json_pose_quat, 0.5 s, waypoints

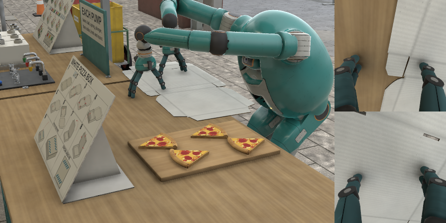R 423 -220 21, -5 -1 -100, -96 -27 5, 126, tips 0 -73 147, 12 74 147, -12 74 147. L 621 -40 18, -6 0 -100, -99 -9 6, 126, tips 0 75 146, 12 -75 146, -12 -74 146. Base. Camera 1320 1634 647, -40 -84 -37, -90 43 0
{"right": {"position": [0.423, -0.220, 0.021], "rotation": [0.016, 0.796, -0.605, -0.016], "gripper": 0.126, "thumb": [0.000, -0.073, 0.147], "index": [0.012, 0.074, 0.147], "middle": [-0.012, 0.074, 0.147]}, "left": {"position": [0.621, -0.040, 0.018], "rotation": [0.020, 0.739, -0.673, -0.019], "gripper": 0.126, "thumb": [0.000, 0.075, 0.146], "index": [0.012, -0.075, 0.146], "middle": [-0.012, -0.074, 0.146]}, "base": [0.000, 0.000, 0.000]}

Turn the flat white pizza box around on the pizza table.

{"right": {"position": [0.421, -0.218, 0.015], "rotation": [0.031, 0.776, -0.629, -0.028], "thumb": [0.000, -0.072, 0.147], "index": [0.012, 0.073, 0.147], "middle": [-0.012, 0.073, 0.147]}, "left": {"position": [0.628, -0.046, 0.014], "rotation": [0.024, 0.721, -0.692, -0.023], "index": [0.012, -0.074, 0.147], "middle": [-0.012, -0.073, 0.148]}}
